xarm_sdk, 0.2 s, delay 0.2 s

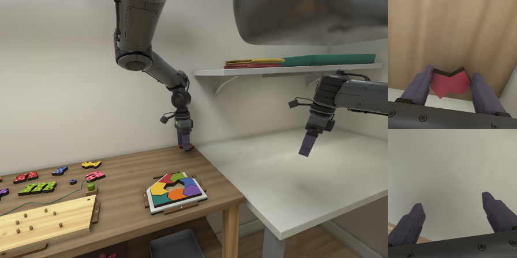R 214 -246 99, 17 12 -98, 57 -82 0, 94. L 547 104 48, 0 1 -100, 100 3 0, 63. Base. Camera -221 325 365, 90 -32 -29, -35 -94 -4
right.set_servo_cartesian([214.2, -245.6, 98.8, -179.7, -11.9, 35.0])
right.set_gripper_position(850)
left.set_servo_cartesian([546.8, 103.6, 48.1, 179.8, -0.5, 91.6])
left.set_gripper_position(567)
base.move(0.0, 0.0, 0.0)

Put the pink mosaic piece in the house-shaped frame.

right.set_servo_cartesian([214.0, -245.5, 98.6, -179.8, -11.8, 35.0])
left.set_servo_cartesian([462.6, 141.2, 61.7, 179.9, -0.2, 113.5])
left.set_gripper_position(478)
base.move(0.0, 0.2, 0.0)
